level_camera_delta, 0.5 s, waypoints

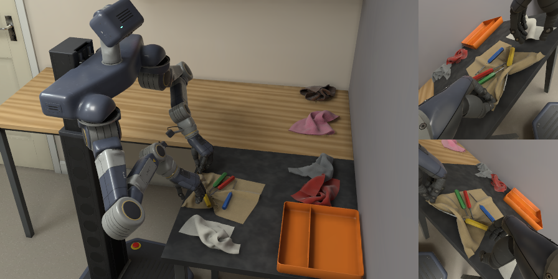R -83 1070 1310, 0 100 9, 100 0 6, 34, tips 15 22 124, 21 71 125, 4 71 125, -13 72 122, -27 73 109. L -49 1102 1514, -5 100 -7, -84 0 55, 0, tips 16 -45 124, 24 -50 126, 4 -46 125, -13 -47 122, -27 -49 109. Base. Camera 1129, -1 54 84, 100 1 0

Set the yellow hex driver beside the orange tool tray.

R520495505498485499501t500500500i500500500m500500500r500500500l500500500 L500500500500500500501t502481491i496514494m501504497r500500500 B500500500
